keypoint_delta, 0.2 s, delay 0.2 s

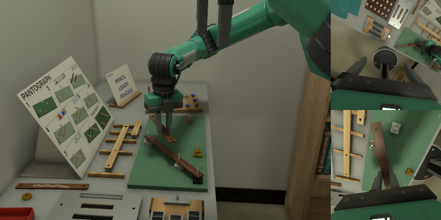R -8 476 945, 0 100 0, 94 0 34, 21. L 90 124 660, 0 100 0, -21 0 98, 110. Base. Camera 1361, 0 40 92, 100 0 0

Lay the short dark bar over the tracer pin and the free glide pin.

R564508538523500502480500496 L500500500 B500500500
